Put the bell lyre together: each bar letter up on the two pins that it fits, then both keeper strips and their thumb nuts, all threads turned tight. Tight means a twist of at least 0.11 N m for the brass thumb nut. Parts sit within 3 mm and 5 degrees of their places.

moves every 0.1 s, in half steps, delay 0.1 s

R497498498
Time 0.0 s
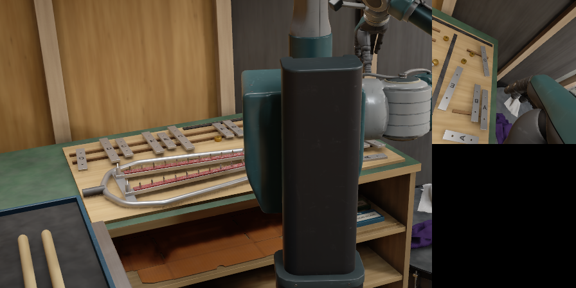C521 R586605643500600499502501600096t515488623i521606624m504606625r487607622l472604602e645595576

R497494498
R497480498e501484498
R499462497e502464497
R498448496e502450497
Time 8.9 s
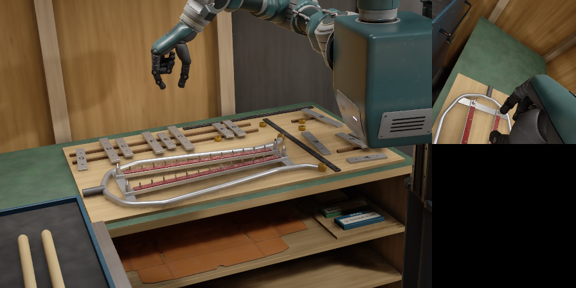C521 R466601604501600500402501482016t515525624i515568625m506544575r490540566l479539559e542574670

B497486552
B498487547
B498489542
B499490536
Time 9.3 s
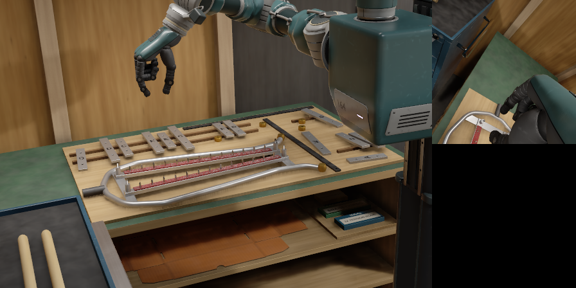C521 R460601594501600500405501470016t515525624i515568625m506544575r490540566l479539559e529574669

B498492531
B499493525
B499495519
R504498498 B500496512
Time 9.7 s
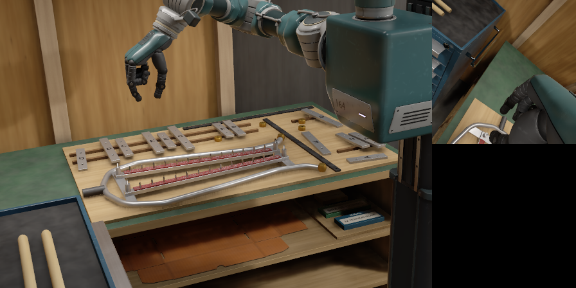C521 R457601587501600500408501462016t515525624i515568625m506544575r490540566l479539559e519574667

B499498506
hold
hold
hold
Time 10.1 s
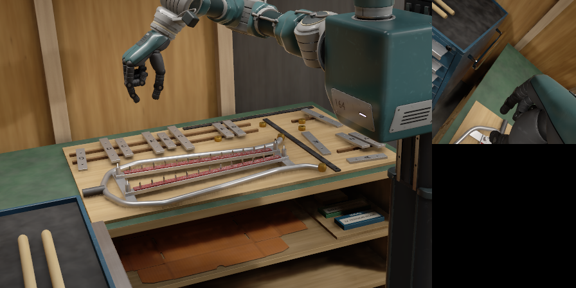C521 R456601586501600500408501460016t515525624i515568625m506544575r490540566l479539559e516574666

hold
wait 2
R501496498
R497494498502498501500
R492492498501496503500
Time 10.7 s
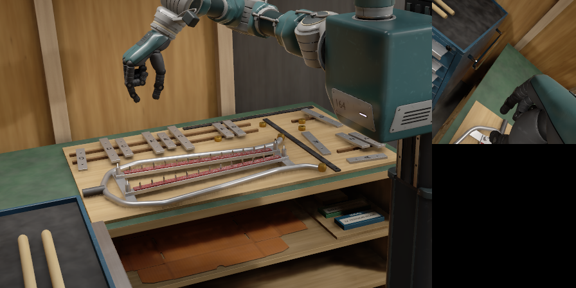C521 R456601586501600500408501460016t515525624i515568625m506544575r490540566l479539559e516574666

R488490497502494504500
R482488498502492504500
R478486498502490504500
R475486499501490505500e488510493
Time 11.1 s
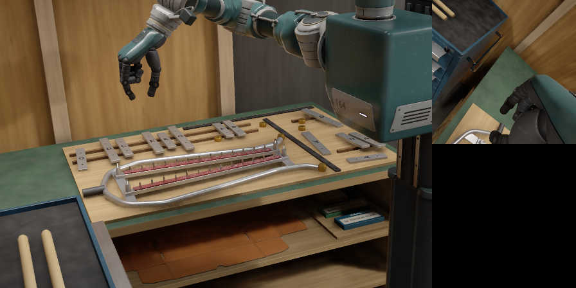C521 R452599585499600501410500456016t515525624i515568625m506544575r490540566l479539559e513575665

R472484499501490505500
R467484504501488505500
R465482507501488505500
R463486510500488507500
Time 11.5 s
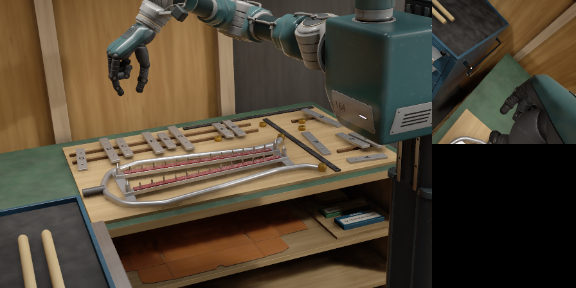C521 R447596586496600502413497450016t515525624i515568625m506544575r490540566l479539559e511577663

R463490515499488506500
R462496524498490503500
R460500534496492502500
R461506544495492504500
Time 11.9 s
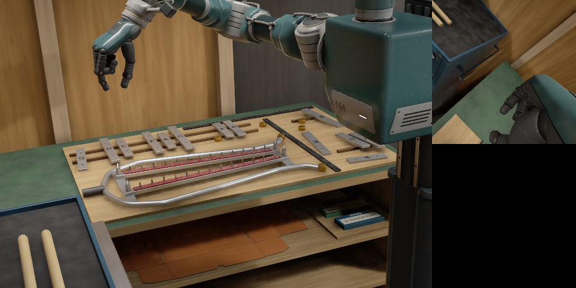C521 R438595589493600501418494443016t515525624i515568625m506544575r490540566l479539559e510577663

R464514555495494504500e529488518
R467522566495496501500
R470530580493500500500
R476540593493502500500
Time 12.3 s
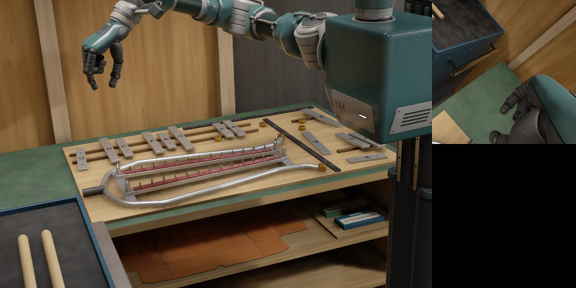C521 R430597600491600497421491440016t515525624i515568625m506544575r490540566l479539559e514575666

R485548606496504500500
R496554615496506500500
R507558624494508499500
R518562628497510498500
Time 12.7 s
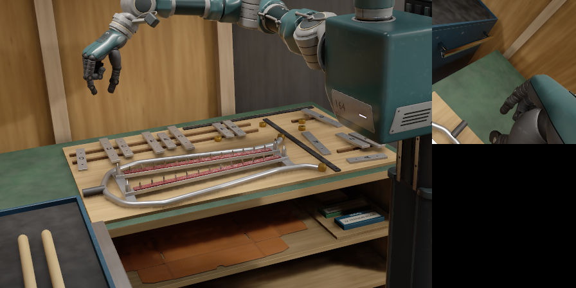C521 R426607620492599493419489442016t515525624i515568625m506544575r490540566l479539559e524570670

R529564633498512496500
R543564634499512497500
R552560633501512498500
R562554629501512498500
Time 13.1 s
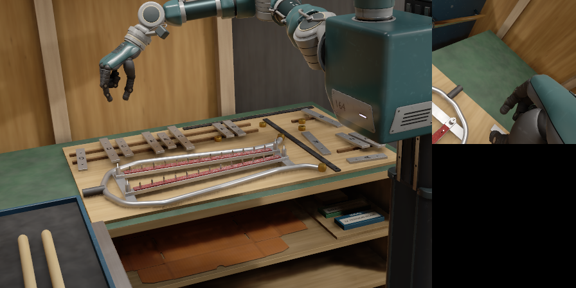C521 R431620647493599491415489449016t515525624i515568625m506544575r490540566l479539559e535565672

R568550623504514498500
R573544615504514498500
R573536603505512496500
R570528592504510498500
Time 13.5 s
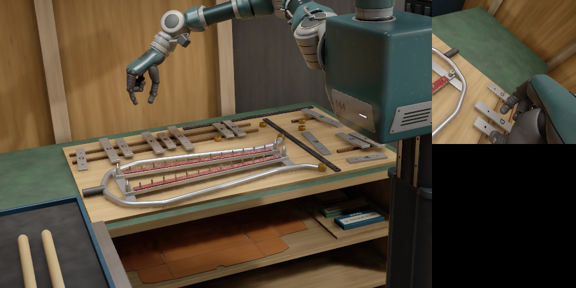C521 R446631675494600493410491458016t515525624i515568625m506544575r490540566l479539559e548564674

R566522580505508499500
R558516566505508499500
R549512554504506498500
R539508540504506498500
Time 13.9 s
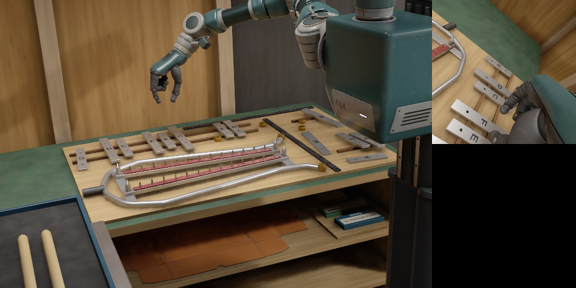C521 R458636691494600496407493463016t515525624i515568625m506544575r490540566l479539559e555565674

R527504526
R514500511
hold
hold
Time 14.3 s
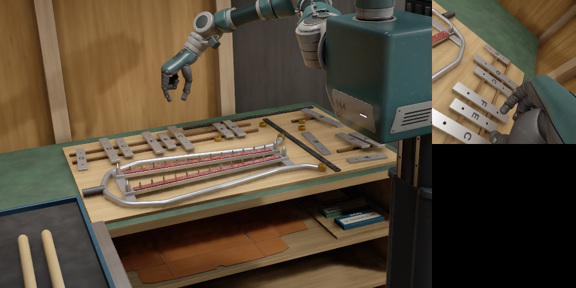C521 R463637696495600497407494465016t515525624i515568625m506544575r490540566l479539559e557565674

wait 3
R501500498
hold
R501500498
hold
hold
R501510498
